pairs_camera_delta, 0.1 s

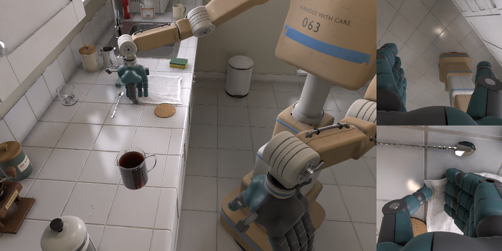R -252 -144 1336, 1 72 69, 0 -69 72, 27, tips 0 -30 180, 43 23 183, 14 23 183, -14 23 183, -43 23 183. L 182 254 666, 1 74 67, -65 -51 57, 156, tips 0 97 180, 43 -93 183, 14 -93 183, -14 -93 183, -43 -93 183. Camera 817, 0 -74 -67

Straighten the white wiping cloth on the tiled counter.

R: position x=+1 y=-1 z=+6 rotation rx=+0.3 ry=+0.2 rz=+0.0 grip=-7 thumb thumb_x=+0 thumb_y=+3 thumb_z=+1 index index_x=+0 index_y=-4 index_z=+0 middle middle_x=+0 middle_y=-4 middle_z=+0 ring ring_x=+0 ring_y=-4 ring_z=+0 little little_x=+0 little_y=-4 little_z=+0 | L: position x=+0 y=+0 z=+0 rotation rx=+0.0 ry=-0.1 rz=+0.1
